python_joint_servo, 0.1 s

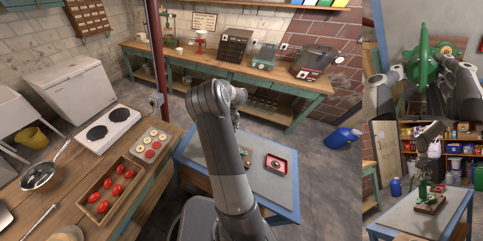R joints -40 46 -54 100 27 63 58, 638 2 1081, 7 -2 -100, -28 -96 0, 69, tips 0 -49 176, 30 33 178, 0 44 178, -30 32 178. Torso joints 903. Base. Camera 19 174 1772, 66 14 -74, 21 -98 0
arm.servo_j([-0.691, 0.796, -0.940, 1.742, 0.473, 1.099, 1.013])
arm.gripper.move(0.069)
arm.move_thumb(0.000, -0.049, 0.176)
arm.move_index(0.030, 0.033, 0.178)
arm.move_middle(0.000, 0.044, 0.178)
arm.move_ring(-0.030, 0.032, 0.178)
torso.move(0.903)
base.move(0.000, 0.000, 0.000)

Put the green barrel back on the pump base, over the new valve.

arm.servo_j([-0.623, 0.764, -0.943, 1.769, 0.454, 1.095, 0.941])
arm.gripper.move(0.054)
arm.move_thumb(0.000, -0.019, 0.169)
arm.move_index(0.030, 0.018, 0.174)
arm.move_middle(0.000, 0.024, 0.175)
arm.move_ring(-0.030, 0.017, 0.174)
